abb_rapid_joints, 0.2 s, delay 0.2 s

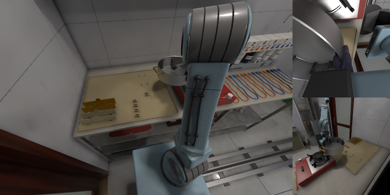R joints -12 16 -42 109 -8 71 26, 447 -162 234, -3 0 -100, -99 -16 3, 5. Torso joints 465. Base. Head -12 51. Camera 15 169 648, 62 -13 -77, -21 -98 0
MoveAbsJ [-11.6,16.3,-41.5,108.8,-8.3,71.3,26.3], vmax, fine, tool0;
g_MoveTo 4.6;
Set_torso [465.2];
Set_base [0.0,0.0,0.0];
Set_head [-11.9,50.5];

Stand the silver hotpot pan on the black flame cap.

MoveAbsJ [0.9,17.9,-44.2,107.2,-5.3,71.1,16.1], vmax, fine, tool0;
g_MoveTo 0.0;
Set_base [0.0,-0.1,0.0];
